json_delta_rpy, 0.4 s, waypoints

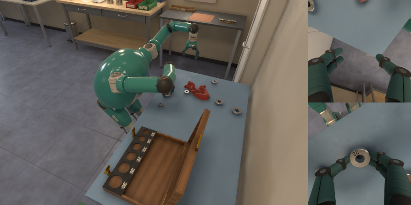R 331 35 23, -1 1 -100, 39 92 1, 42, tips 0 -31 145, 12 29 147, -12 29 147. L 384 394 161, 0 0 -100, -92 -40 0, 79, tips 0 49 145, 12 -48 147, -12 -48 147. Base. Camera 689 -1009 931, -30 68 -67, 91 41 0

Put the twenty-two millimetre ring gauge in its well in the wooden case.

{"right": {"position": {"x": -0.1, "y": 0.0, "z": 4.5}, "grip": 0.21, "thumb": {"thumb_x": 0.0, "thumb_y": 22.3, "thumb_z": -6.6}, "index": {"index_x": 0.0, "index_y": -18.5, "index_z": -5.4}, "middle": {"middle_x": 0.0, "middle_y": -16.8, "middle_z": -4.5}}, "left": {"position": {"x": 0.2, "y": -0.2, "z": 0.0}, "thumb": {"thumb_x": 0.0, "thumb_y": 0.3, "thumb_z": 0.0}, "index": {"index_x": 0.0, "index_y": -0.4, "index_z": 0.0}, "middle": {"middle_x": 0.0, "middle_y": -0.4, "middle_z": 0.0}}, "base": {"forward": -0.1, "left": 0.1, "turn_left": 0.0}}
